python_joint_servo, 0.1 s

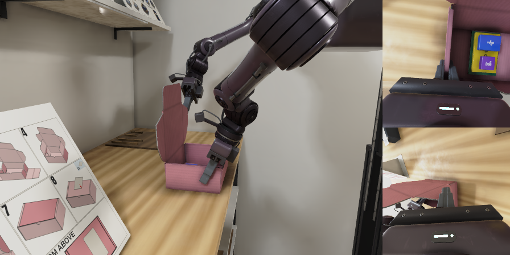R joints 80 62 -107 93 -39 19 129, 509 -221 968, 14 56 -82, -6 -82 -57, 0. L joints 48 36 -96 103 -38 -58 126, 404 72 842, 42 -3 -91, -7 -100 0, 9. Torso joints 864. Base. Camera 339 826 1137, 13 -97 -20, -99 -14 2
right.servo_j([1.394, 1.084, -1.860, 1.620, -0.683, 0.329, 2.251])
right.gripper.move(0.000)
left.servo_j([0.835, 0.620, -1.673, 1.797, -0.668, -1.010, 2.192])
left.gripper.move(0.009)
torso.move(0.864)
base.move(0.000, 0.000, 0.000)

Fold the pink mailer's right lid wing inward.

right.servo_j([1.351, 1.171, -1.855, 1.806, -0.575, 0.140, 2.292])
left.servo_j([0.834, 0.619, -1.673, 1.798, -0.668, -1.015, 2.194])
left.gripper.move(0.000)
